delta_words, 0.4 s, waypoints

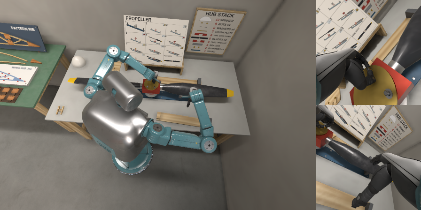R 268 906 549, 0 100 0, 31 0 95, 96, tips 15 -22 118, 21 115 118, 4 117 120. L 18 1031 792, -1 100 0, -30 0 -95, 3, tips 19 -33 106, 19 -59 108, 7 -44 67. Base. Camera 1199, 4 88 47, 100 -4 0

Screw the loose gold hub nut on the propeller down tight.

R right 0t500500500 L left 1 near 2 cw 12 close 3t499492496i501510495m500500497 B500500500
